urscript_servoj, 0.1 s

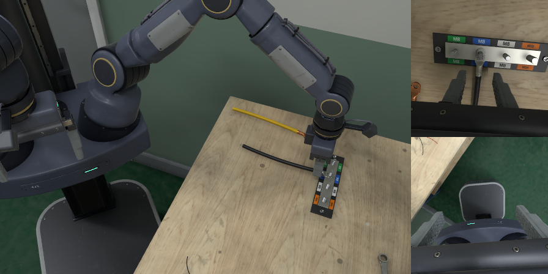R joints -45 23 -2 83 -14 88 45, 377 3 303, 0 0 -100, 0 -100 0, 110. L joints 35 33 -15 79 -7 50 2, 407 589 40, 5 6 -100, 71 -71 -1, 40. Torso joints 516. Camera 842 101 796, -62 26 -74, 39 92 0
servoj([-0.7800, 0.4087, -0.0349, 1.4504, -0.2408, 1.5272, 0.7865]) # right
rq_move(0) # right
servoj([0.6138, 0.5811, -0.2672, 1.3715, -0.1221, 0.8733, 0.0277]) # left
rq_move(162) # left
set_torso([0.516])

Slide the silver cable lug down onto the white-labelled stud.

servoj([0.6255, 0.6104, -0.2646, 1.3678, -0.1161, 0.8450, 0.0238]) # left
rq_move(200) # left
